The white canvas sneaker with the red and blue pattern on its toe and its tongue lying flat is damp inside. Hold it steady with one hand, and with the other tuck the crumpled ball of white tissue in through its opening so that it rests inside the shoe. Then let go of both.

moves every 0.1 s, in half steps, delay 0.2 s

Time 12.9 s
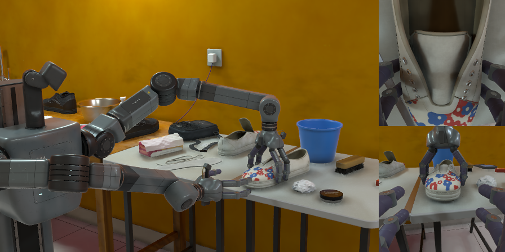C513 R538661702569507572572500431121t522430676i522570676m478570676r478430676e420612587 L576666739499600500562500422119t522568676i522431676m478429676r478571676e474585765

L497500498
R500500500 L491500493i500509501
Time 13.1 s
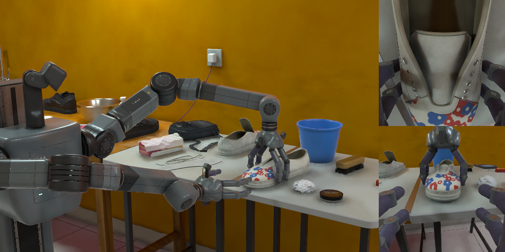C513 R538661702569507572572500431121t522430676i522570676m478570676r478430676e420612587 L576666739499600500562500422118t522569677i522432677m478430677r478571677e474585765

L483500486
L473500479
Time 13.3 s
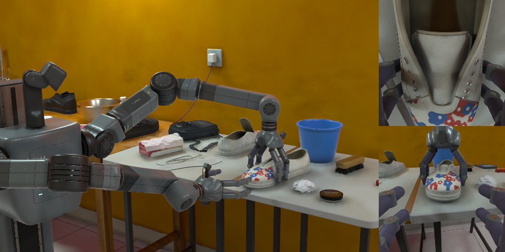C513 R538661702569507572572500431121t522430676i522570676m478570676r478430676e420612587 L576666739500600500562500422116t522568677i522433677m478431677r478571676e474584765

L470500476
L476500479500500500500r500488502
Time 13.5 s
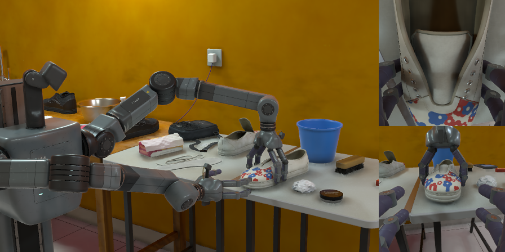C513 R538661702569507572572500431121t522430676i522570676m478570676r478430676e420612587 L573666737500600500562500422116t522568677i522433677m478431677r478571676e472583766

L483500486t500498500i500505501m500506501r500493501
L491500493t500499500i500501500m500501500r500499500
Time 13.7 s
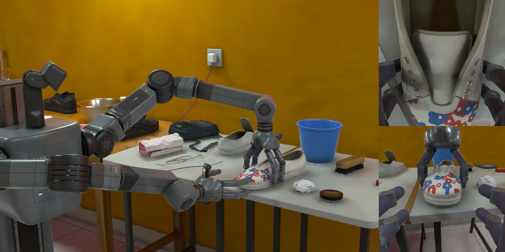C513 R538661702569507572572500431121t522430676i522570676m478570676r478430676e420612587 L571666735500600500562500422116t522568677i522433677m478431677r478571676e471582767

Lt500501500i500499500m500499500r500501500
Lt500503500i500497500m500497500r500502500
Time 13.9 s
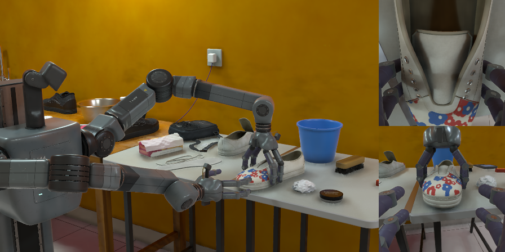C513 R538661702569507572572500431121t522430676i522570676m478570676r478430676e420612587 L570666734500600500562500422117t522568677i522433677m478431677r478572676e470582767

Lt500504500i500496500m500496500r500503500
Lt500506500i500495500m500495500r500505500
Li500495500r500503500
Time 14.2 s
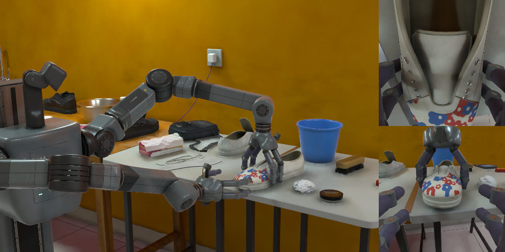C513 R538661702569507572572500431121t522430676i522570676m478570676r478430676e420612587 L570666734500600500562500422120t522570677i522431677m478429676r478574676e470582767

Lt500504499i500495499m500497500r500501500
hold
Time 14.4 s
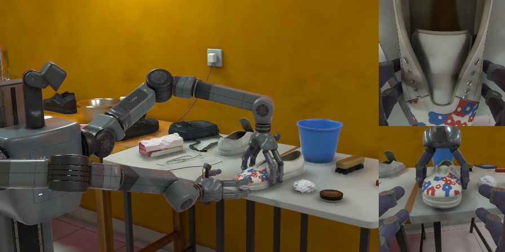C513 R538661702569507572572500431121t522430676i522570676m478570676r478430676e420612587 L569666734500600500562500422127t522574677i522428677m478426677r478576676e470582767

hold
L500494500
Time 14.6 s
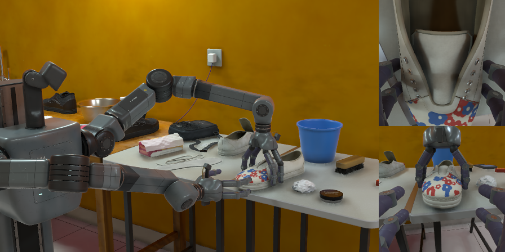C513 R538661702569507572572500431121t522430676i522570676m478570676r478430676e420612587 L570666734500600500562500422131t522576676i522425677m478424677r478577676e470582767

L500482500i500499500
L498464499t500491500i500506500m500505500r500494500
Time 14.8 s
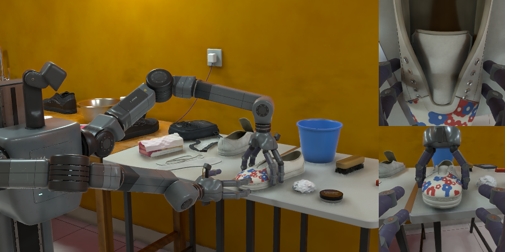C513 R538661702569507572572500431121t522430676i522570676m478570676r478430676e420612587 L570666734500600500562500422133t522576676i522424676m478424677r478577676e470582767

L498436499t500486500i500511500m500510500r500489500
L508416493500502500500t500488500m500510500r500489500
